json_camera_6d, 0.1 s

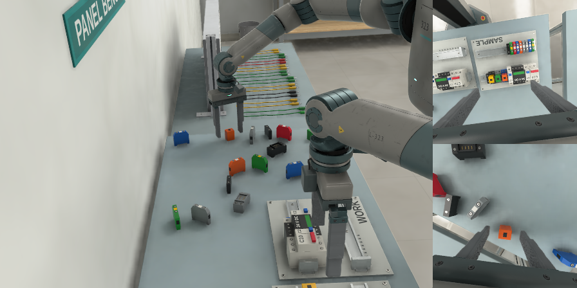R 48 -47 1783, 6 88 47, -93 22 -29, 76. L 198 180 884, 6 88 47, 0 47 -88, 128. Base. Camera 834, -6 -88 -47
{"right": {"position": [0.048, -0.047, 1.783], "rotation": [0.355, 0.422, -0.834, -0.932, 0.222, -0.285], "gripper": 0.076}, "left": {"position": [0.198, 0.180, 0.884], "rotation": [0.998, -0.051, -0.025, 0.002, 0.472, -0.881], "gripper": 0.128}, "base": [0.000, 0.000, 0.000]}

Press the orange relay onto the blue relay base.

{"right": {"position": [0.047, -0.048, 1.783], "rotation": [0.355, 0.422, -0.834, -0.932, 0.222, -0.285], "gripper": 0.036}, "left": {"position": [0.198, 0.180, 0.884], "rotation": [0.998, -0.051, -0.025, 0.002, 0.474, -0.881], "gripper": 0.128}, "base": [0.000, 0.000, 0.000]}
